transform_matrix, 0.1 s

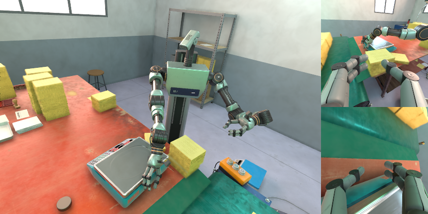R 856 -203 860, 68 -8 -73, 57 -57 59, 45, tips 0 -32 145, 12 30 147, -12 31 147. L 600 197 1041, 30 -92 -26, -95 -31 0, 30, tips 0 24 146, 12 -23 147, -12 -23 147. Camera 1373 -211 1591, -87 2 -50, -2 100 9
right matrix: 0.465 0.570 0.677 0.856 0.818 -0.570 -0.082 -0.203 0.339 0.592 -0.731 0.860; gripper: 0.045; thumb: 0.000 -0.032 0.145; index: 0.012 0.030 0.147; middle: -0.012 0.031 0.147
left matrix: 0.078 -0.950 0.302 0.600 -0.244 -0.312 -0.918 0.197 0.967 -0.002 -0.256 1.041; gripper: 0.030; thumb: 0.000 0.024 0.146; index: 0.012 -0.023 0.147; middle: -0.012 -0.023 0.147

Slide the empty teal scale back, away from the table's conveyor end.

right matrix: 0.465 0.570 0.677 0.855 0.818 -0.570 -0.082 -0.204 0.339 0.592 -0.731 0.860; thumb: 0.000 -0.031 0.145; index: 0.012 0.030 0.146; middle: -0.012 0.031 0.146
left index: 0.012 -0.022 0.146
